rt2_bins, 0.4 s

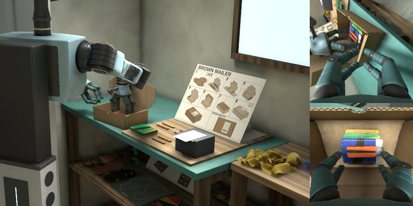R 566 -87 905, 0 0 -100, 38 92 0, 87, tips 19 -52 131, 19 52 131, -19 51 131, -19 -51 131. L 579 56 939, -1 -81 -58, 1 58 -81, 9, tips 19 13 131, 19 -13 131, -19 -13 131, -19 13 131. Base. Camera -1336 -968 1561, 90 34 -28, 35 -93 2

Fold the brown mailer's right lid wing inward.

0 129 128 142 128 128 128 55 128 128 128 128 128 128 128 128 128 128 128 128 128 128 128 128 128 128 232 128 128 128 128 128 128 128 128 128 128 128 128 128 128 128
